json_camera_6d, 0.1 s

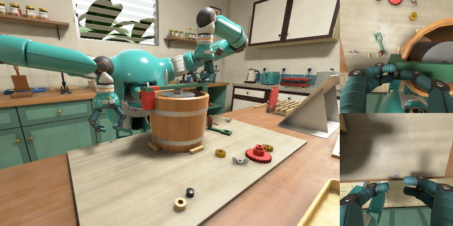R -235 65 614, -2 96 28, -81 15 -57, 26, tips 0 -22 129, 12 21 130, -12 21 131. L 132 -122 649, -1 96 27, -82 15 -55, 8, tips 0 15 129, 12 -8 130, -12 -11 130. Base. Camera 296, 0 -96 -28
{"right": {"position": [-0.235, 0.065, 0.614], "rotation": [0.586, 0.240, -0.774, -0.810, 0.147, -0.568], "gripper": 0.026, "thumb": [0.000, -0.022, 0.129], "index": [0.012, 0.021, 0.130], "middle": [-0.012, 0.021, 0.131]}, "left": {"position": [0.132, -0.122, 0.649], "rotation": [0.574, 0.229, -0.786, -0.819, 0.150, -0.554], "gripper": 0.008, "thumb": [0.000, 0.015, 0.129], "index": [0.012, -0.008, 0.130], "middle": [-0.012, -0.011, 0.130]}, "base": [0.000, 0.000, 0.000]}

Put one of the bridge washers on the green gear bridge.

{"right": {"position": [-0.235, 0.065, 0.614], "rotation": [0.586, 0.239, -0.774, -0.810, 0.147, -0.567], "gripper": 0.026, "thumb": [0.000, -0.022, 0.129], "index": [0.012, 0.021, 0.130], "middle": [-0.012, 0.021, 0.131]}, "left": {"position": [0.132, -0.125, 0.648], "rotation": [0.575, 0.228, -0.786, -0.818, 0.149, -0.555], "gripper": 0.031, "thumb": [0.000, 0.024, 0.130], "index": [0.012, -0.024, 0.130], "middle": [-0.012, -0.026, 0.130]}, "base": [0.000, 0.000, 0.000]}
